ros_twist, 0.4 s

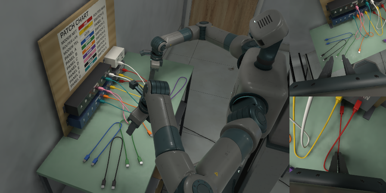R 597 -263 14, 13 5 -99, 32 -95 0, 4. L 473 336 258, 35 -10 -93, -26 -96 1, 36. Base. Camera 211 977 1054, 24 -70 -67, -94 -34 2

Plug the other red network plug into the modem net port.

right_twist: {linear: {x: -0.059, y: -0.034, z: 0.051}, angular: {x: 0.00, y: 0.01, z: -0.51}}
right_gripper: {position: 0.000}
left_twist: {linear: {x: 0.000, y: 0.000, z: 0.000}, angular: {x: 0.00, y: 0.00, z: 0.00}}
left_gripper: {position: 0.036}
cmd_vel: {linear: {x: 0.000, y: 0.000}, angular: {z: 0.000}}
